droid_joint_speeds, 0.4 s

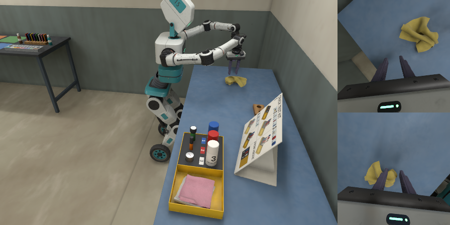R joints 102 23 -87 72 -78 98 -52, 540 -110 132, 0 8 -100, -98 -21 -2, 42. L joints 108 32 -97 76 -78 88 16, 575 177 133, 14 -8 -99, -47 -88 0, 42. Torso joints 280. Base. Camera 345 -1793 888, -15 81 -57, 98 17 -1

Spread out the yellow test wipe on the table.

[-0.04, 0.02, -0.01, -0.11, 0.00, -0.11, 0.57, 0.67, -0.07, -0.03, 0.04, -0.05, -0.02, -0.09, -0.33, 0.67, 0.000, 0.000, 0.000, 0.000]
